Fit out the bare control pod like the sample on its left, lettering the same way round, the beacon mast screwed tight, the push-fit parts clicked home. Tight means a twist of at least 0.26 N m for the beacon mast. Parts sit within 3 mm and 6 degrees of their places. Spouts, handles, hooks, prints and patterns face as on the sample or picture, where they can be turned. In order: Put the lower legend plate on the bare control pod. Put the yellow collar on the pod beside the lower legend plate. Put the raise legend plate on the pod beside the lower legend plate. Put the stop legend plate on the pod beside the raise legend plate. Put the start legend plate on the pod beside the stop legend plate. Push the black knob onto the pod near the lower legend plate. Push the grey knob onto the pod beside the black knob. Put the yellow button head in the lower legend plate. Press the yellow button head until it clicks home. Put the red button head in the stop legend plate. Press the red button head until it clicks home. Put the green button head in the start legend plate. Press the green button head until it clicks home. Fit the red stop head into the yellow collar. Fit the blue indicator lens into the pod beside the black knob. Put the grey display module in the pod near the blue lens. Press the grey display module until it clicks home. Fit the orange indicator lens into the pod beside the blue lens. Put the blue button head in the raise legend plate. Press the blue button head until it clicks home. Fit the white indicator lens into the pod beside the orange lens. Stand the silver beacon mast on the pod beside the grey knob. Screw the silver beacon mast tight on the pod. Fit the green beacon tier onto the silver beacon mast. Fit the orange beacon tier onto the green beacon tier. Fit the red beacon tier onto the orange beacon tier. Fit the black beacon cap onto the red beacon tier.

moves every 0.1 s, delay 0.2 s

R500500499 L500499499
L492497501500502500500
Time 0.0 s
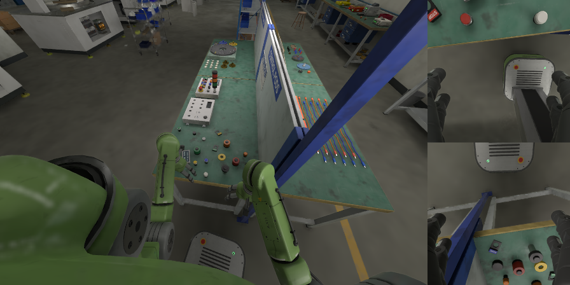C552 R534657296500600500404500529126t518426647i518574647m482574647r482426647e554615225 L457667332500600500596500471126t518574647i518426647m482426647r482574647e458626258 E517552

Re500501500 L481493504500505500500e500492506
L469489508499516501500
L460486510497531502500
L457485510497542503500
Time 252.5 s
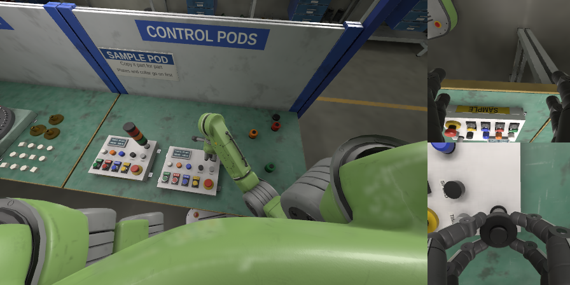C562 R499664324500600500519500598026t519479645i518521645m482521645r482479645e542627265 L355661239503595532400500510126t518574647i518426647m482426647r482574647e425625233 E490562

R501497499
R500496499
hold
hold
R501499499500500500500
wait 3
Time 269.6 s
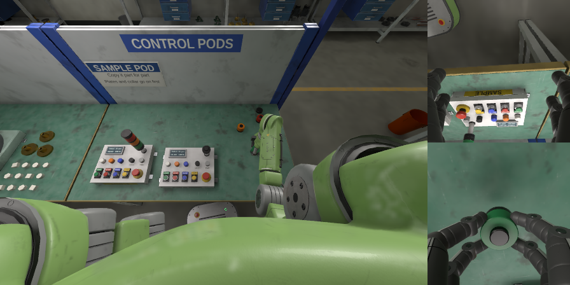C562 R559683341500600501487501401026t519479646i518522646m482522646r482480646e549622264 L355660239503595532400500510126t518574647i518426647m482426647r482574647e425623233 E490562

R438479498500491501500i500466483m500467484
R438479493500491501500t499524489
R439479491500490501500e492491505
R438479491500490501500i500467484m500468485r500531485e489490509
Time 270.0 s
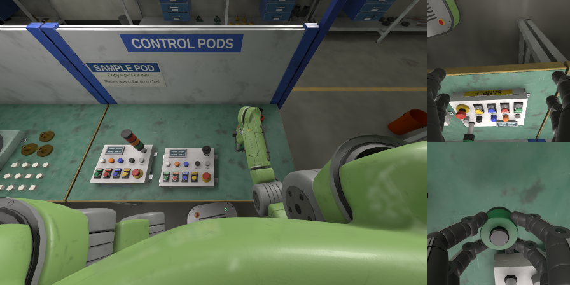C562 R534674341501600500500500400026t519480646i518521646m482522646r482480646e547620266 L355660239503595532400500510126t518574647i518426647m482426647r482574647e425623233 E490562

R438480492500491501500e486490512 Le500500500
R439482493499492501500
R442485495499493502500
R455492496
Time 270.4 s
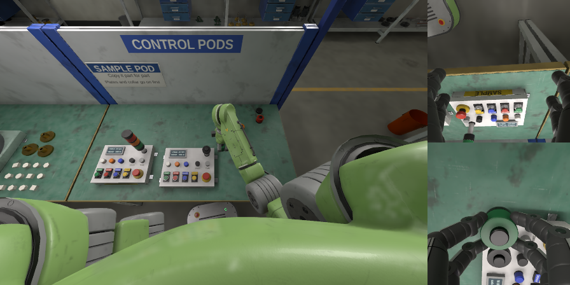C562 R508667338501600501513500401026t519480646i518521646m482522646r482480646e542617269 L355661239503595532400500510126t518574647i518426647m482426647r482574647e425624233 E490562

R470499497500498501500
R485502498
hold
hold
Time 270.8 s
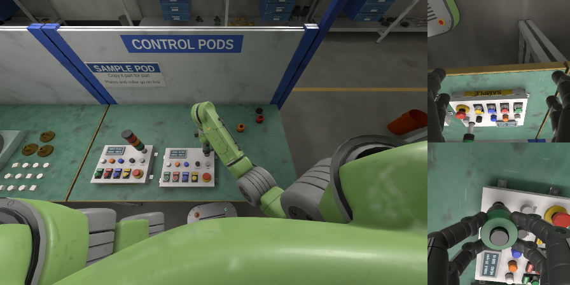C562 R491664336501600500518500402026t519480646i518521646m482522646r482480646e536615274 L355661239503595532400500510126t518574647i518426647m482426647r482574647e425624233 E490562

hold
R502504499
R502508499
R501508500
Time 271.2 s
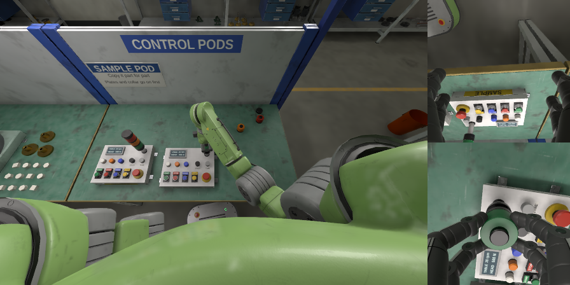C562 R491664336500600500518500402026t519480646i518521646m482522646r482480646e535615275 L355661239503595532400500510126t518574647i518426647m482426647r482574647e425624233 E490562

R501506500
R501505499
R502504499
R501502499
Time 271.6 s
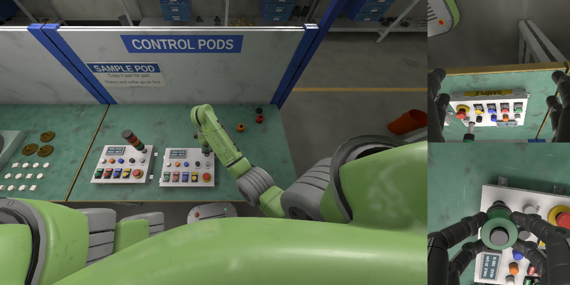C562 R491668336500600500518500402026t519480646i518521646m482522646r482480646e535617275 L355661239503595532400500510126t518574647i518426647m482426647r482574647e425624233 E490562

hold
hold
hold
R502502499
R502505499
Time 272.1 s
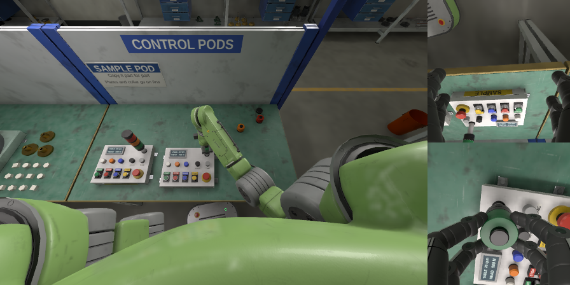C562 R491669336500600500518500402026t519480646i518521646m482522646r482480646e535617275 L355661239503595532400500510126t518574647i518426647m482426647r482574647e425624233 E490562

R503508498
R503512498499500500500i501466483m501467484r501531485
R504515498498500499500i501466483m501467484r501532485
R504516498t499525489i500465483m500466484r500533483
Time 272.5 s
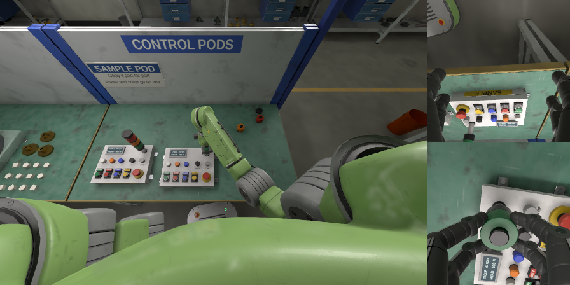C562 R491669337500600501518501402025t519480646i518521646m482521645r482480645e535618275 L355661239503595532400500510126t518574647i518426647m482426647r482574647e425624234 E490562

Rt499526488m500466483r500534482
Ri500464482m500465483r500535482
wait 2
R503509498499500500500t500514495i500480493m500481493r500519493
R502503499500500500500t500499500i500499500m500499500r500501500
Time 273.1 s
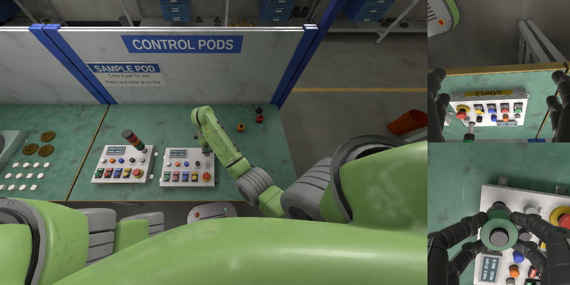C562 R491670337500600500518500402025t519480646i518521645m482521645r482480645e535618276 L355661239503595533400500510126t518574647i518426647m482426647r482574647e425624234 E490562

R502501499i500501500m500501500r500499500
R502501499t500499500i500501500m500501500
R502501499t500499500i500501500m500501500r500499500
R502498499t500498500i500502500m500501500r500498500
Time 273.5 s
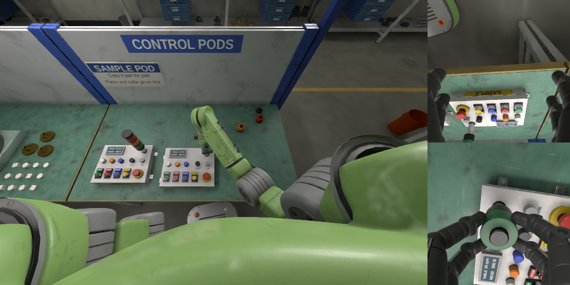C562 R491669336500600500518500402030t519478646i518523646m482524646r482478646e535618274 L355661239503595532400500510126t518574647i518426647m482426647r482574647e425624233 E490562

R502486499t499491500i500508500m500508500r500491500
R504472502t499490500i500509500m500510500r500490500
R513462511t499494501i500506501m500506501r500492501
R525463521r500497501
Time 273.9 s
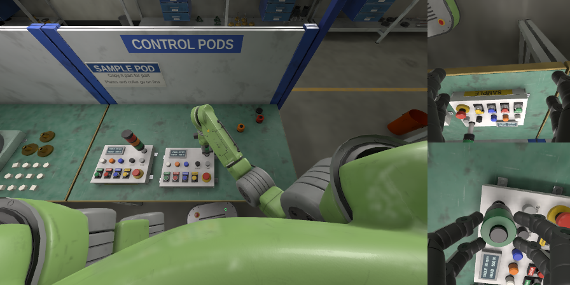C562 R491666336500600500518500402040t519472646i518528646m482528646r482472646e535617274 L355661239503595532400500510126t518574647i518426647m482426647r482574647e425624233 E490562

R537484532
R545510538r500501500
R548526541500500500500
R547530542
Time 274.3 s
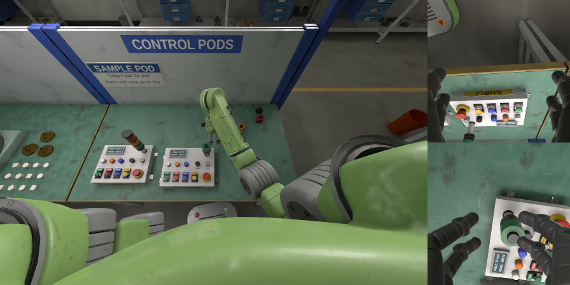C562 R502656347500600500518500402048t518468647i518532647m482532647r482467647e536610279 L355661239503595532400500510126t518574647i518426647m482426647r482574647e425624233 E490562

R547531542
R547532542
R547532541
R547531541
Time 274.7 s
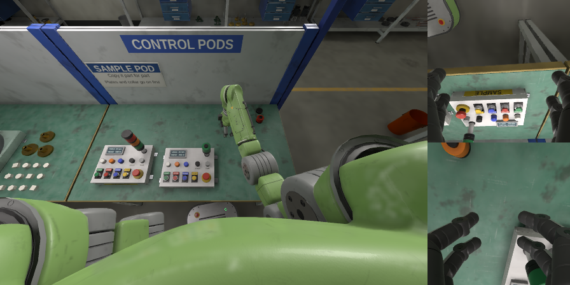C562 R521668364500600499518499402048t518468647i518532647m482532647r482468647e539613289 L355661239503595532400500510126t518574647i518426647m482426647r482574647e425624233 E490562

R546532540
R542532537
R532529528
R521523518
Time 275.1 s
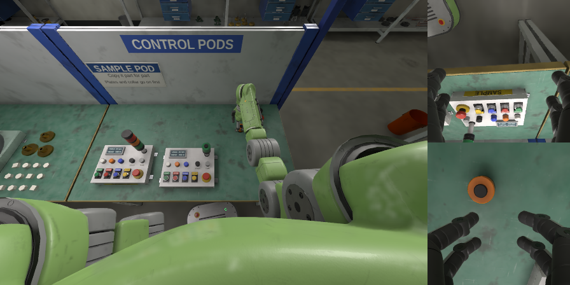C562 R540681381500600499518499402048t518468647i518532647m482532647r482468647e544614303 L355661239503595532400500510126t518574647i518426647m482426647r482574647e425624233 E490562

R510514508
hold
hold
hold
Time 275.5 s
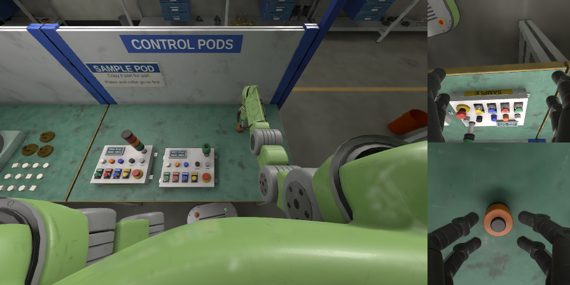C562 R547690388500600499518499402048t518468647i518532647m482532647r482468647e548612312 L355661238503595532400500510126t518574647i518426647m482426647r482574647e425624232 E490562

hold
hold
hold
R500500499
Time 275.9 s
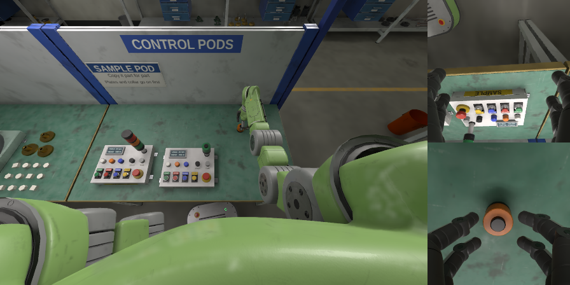C562 R547689388500600500518500402048t518468647i518532647m482532647r482468647e548612312 L355661238503595532400500510126t518574647i518426647m482426647r482574647e425624233 E490562

hold
R500500499
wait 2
R501508499
R500516499
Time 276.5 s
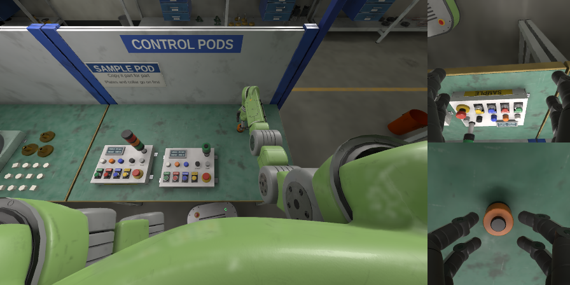C562 R547690388500600500518500402048t518468647i518532647m482532647r482468647e548612312 L355661238503595532400500510126t518574647i518426647m482426647r482574647e425624233 E490562

R500519499
R500516500
R501510500
hold
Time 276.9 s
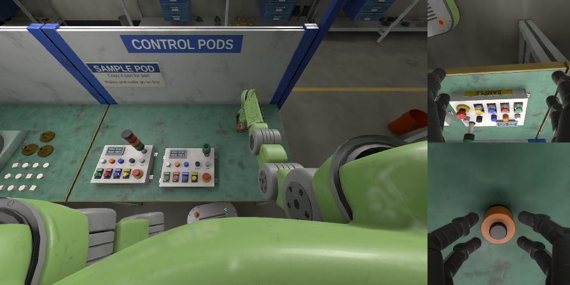C562 R546696388500600500518500402048t518468647i518532647m482532647r482468647e547613313 L355661238503595532400500510126t518574647i518426647m482426647r482574647e425624233 E490562

R501499499
hold
Rt500504500i500497500m500497500r500503500
Rt500509500i500491500m500492500r500508500
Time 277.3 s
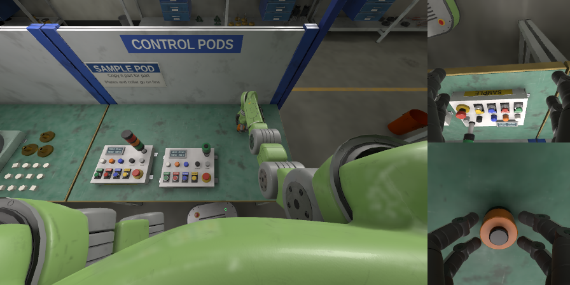C562 R546698388500600500518500402048t518468647i518532647m482532647r482468647e547613314 L355661238503595532400500510126t518574647i518426647m482426647r482574647e425624233 E490562

Rt500512500i500487500m500488500r500512500
Rt500505499i500494499m500494499r500505499
Rt500515495i500479493m500479493r500520493
Rt500525488i500466483m500466484r500533484
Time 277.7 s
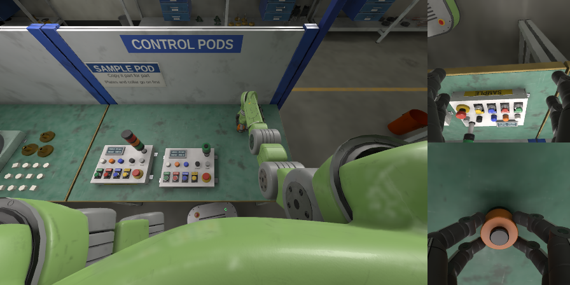C562 R546698388500600500518500402031t518477647i518524647m482524647r482476647e547614314 L355661238503595532400500510126t518574647i518426647m482426647r482574647e425624233 E490562

R500497499t500523490i500470486m500470487r500529487
R499486498t500521491i500472487m500472488r500527488
R495472497
R483459491t499522491i500470486m500470486r500529487
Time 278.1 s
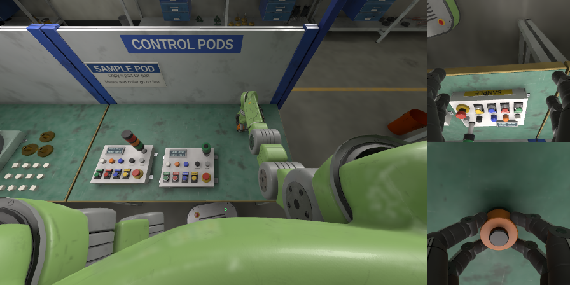C562 R546697388500600500518500402026t519480646i518521646m482521646r482479645e547614313 L355661238503595532400500510126t518574647i518426647m482426647r482574647e425624233 E490562

R470452485t499524489i500466483m500466483r500533484
R458454480t499527487i500462480m500463480r500536481
R450460476t499528486i500461478m500462479r500537480
R448465470
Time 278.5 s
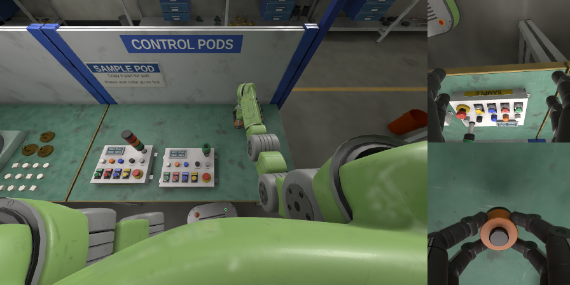C562 R538680384500600501518501402025t519480646i518521646m482521645r482480645e545613307 L355661238503595532400500510126t518574647i518426647m482426647r482574647e425624233 E490562

R450468465i500462479
R453470459
R456471455
R460472451
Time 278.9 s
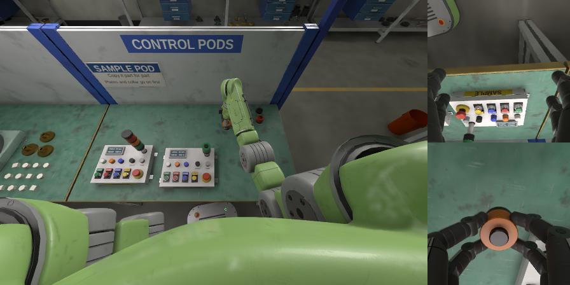C562 R517666371500600501518501402025t519480645i518521646m482521645r482480645e538612298 L355661238503595532400500510126t518574647i518426647m482426647r482574647e425624233 E490562

R463473447
R464478446
R467484448
R475496459
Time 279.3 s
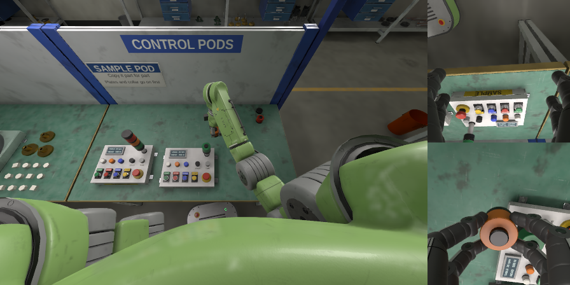C562 R501654351500600501518501402025t519480645i518521646m482521645r482480645e535611285 L355661239503595532400500510126t518574647i518426647m482426647r482574647e425624233 E490562

R484506473
R492508487
hold
R501500499499500501500
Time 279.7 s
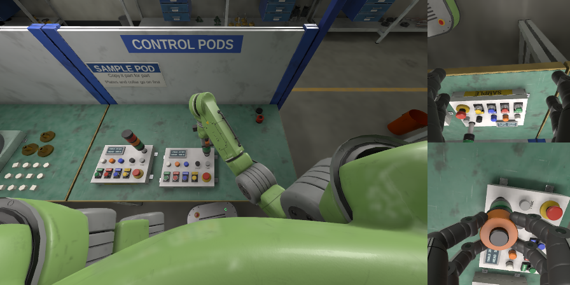C562 R491654337500600501518501402025t519480645i518521646m482521645r482480645e534612277 L355661239503595532400500510126t518574647i518426647m482426647r482574647e425624233 E490562

hold
hold
hold
hold
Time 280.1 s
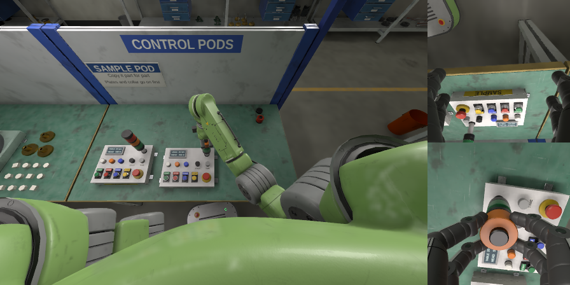C562 R491654336499600500518500402025t519480645i518521646m482521645r482480645e534612276 L355661239503595532400500510126t518574647i518426647m482426647r482574647e425624233 E490562

R501499499
hold
R501499499
Rt499527487i501462479m501462480r501536481
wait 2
R502504499
R502509500
R502509500500500501500i501462479m501463480r501536481
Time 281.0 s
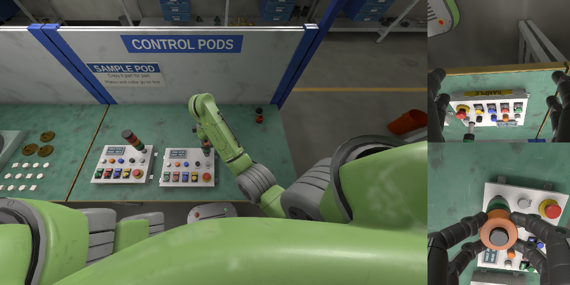C562 R491654336499600500518500402025t519480645i518521646m482521645r482480645e534612276 L355661239503595532400500510126t518574647i518426647m482426647r482574647e425624233 E490562

R501506500i501462479m501463480r501536481
R501505499i501462479m501463480r501536481
R501505499i501462479m501463480r501536481
Ri501462479m501463480r501536481
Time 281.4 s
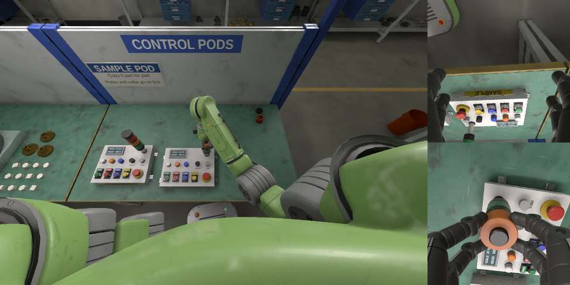C562 R491657336499600500518500402025t519480645i518521646m482521645r482480645e535614275 L355661239503595532400500510126t518574647i518426647m482426647r482574647e425624233 E490562

Ri501462479m501463480r501536481
Ri501462479m501463480r501536481
Ri501462479m501463480r501536481
Ri501462479m501463480r502536481
R502502499i502462479m502463480r502536481
R502505499i502462479m502463480r502536481
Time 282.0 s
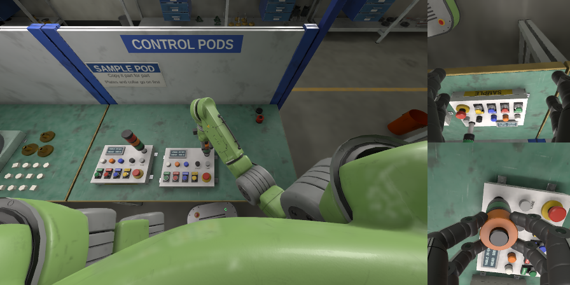C562 R491659336499600500518500402025t519480645i518521646m482521645r482480645e535615275 L355661239503595532400500510126t518574647i518426647m482426647r482574647e425624233 E490562

R503508499499500499500i502462479m502463480r502536481
R503511498i502462479m502462479r502536481
R504514498i502462479m502462480r502537481
R504515498t499528486m500462479r500538479
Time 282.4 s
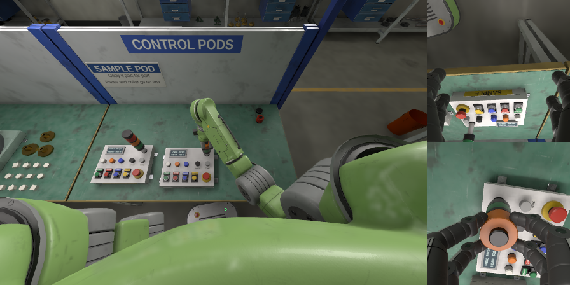C562 R491660337499600500518500402024t519480645i518521645m482521645r482480645e535615276 L355661239503595532400500510126t518574647i518426647m482426647r482574647e425624234 E490562

R504515498498500499500i500461479m500461479r500539479
Rt499529485i500460478m500461478r500539478
Ri500460477m500460477
Rr500540477
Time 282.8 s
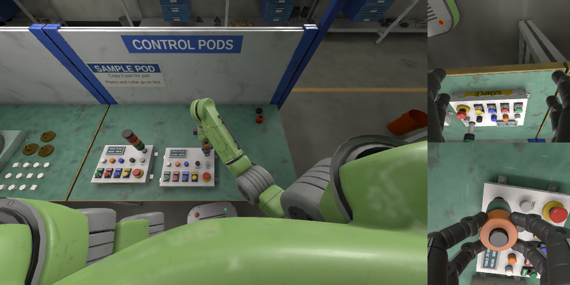C562 R491660337499600500518500402024t519480645i518520645m482521645r482480645e535616277 L355661239503594533400500510126t518574647i518426647m482426647r482574647e425624234 E490562

R504514498t499523490i500468485m500468485r500532485
R503508498499500500500t500508497i500488496m500488496r500512496
R502502499500500500500t500499500i500500501m500500501r500500501
R502501499t500499500i500501500m500501500r500499500
R502500499t500499500i500501500m500501500r500499500
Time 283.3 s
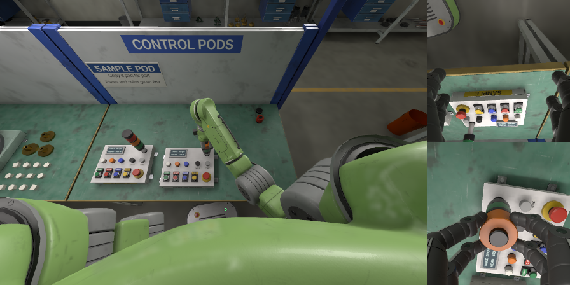C562 R491660337499600500518500402026t520479645i518521645m482521645r482479645e535615276 L355661239503595532400500510126t518574647i518426647m482426647r482574647e425624234 E490562

R502500499t500499500i500501500m500501500r500499500
R502498499t499495500i500506500m500505500r500495500
R504487500t499491501i500509501m500509501r500491501
R510476500t499491501i500509501m500509501r500490501
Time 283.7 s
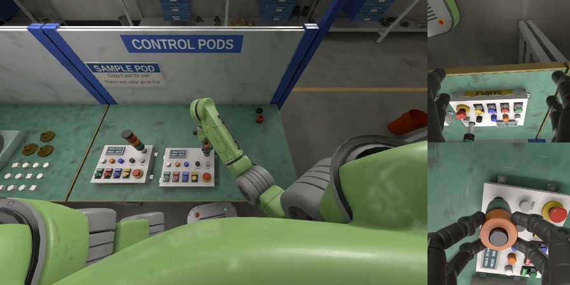C562 R491659336499600500518500402031t520477645i518523646m482524646r482476645e535615275 L355661239503595532400500510126t518574647i518426647m482426647r482574647e425624233 E490562

R528479502t499495501i500504501m500505501r500494501
R548491504t500499500m500501500r500499500
R559507508500499500500r500501500
R562519511
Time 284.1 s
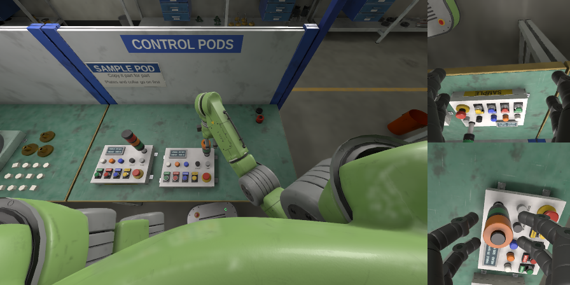C562 R498652337499600500518500402048t518468647i518532647m482532647r482467646e537612274 L355661239503595532400500510126t518574647i518426647m482426647r482574647e425624233 E490562

R562526515500498499500
R560528518
R558527523
R557526526501499499500
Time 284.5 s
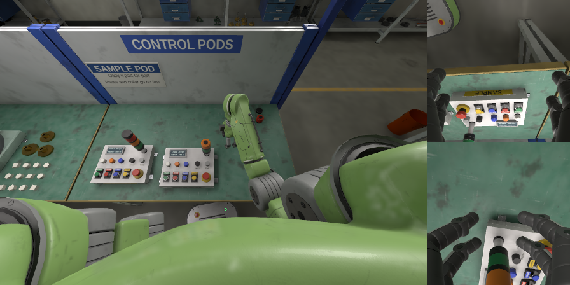C562 R523660343499600499520500402048t519468646i518532647m482532646r482468646e543614271 L355661239503595532400500510126t518574647i518426647m482426647r482574647e425624233 E490562

R557524529
R556524531501499499500
R553526532501499499500
R547529530501499499500
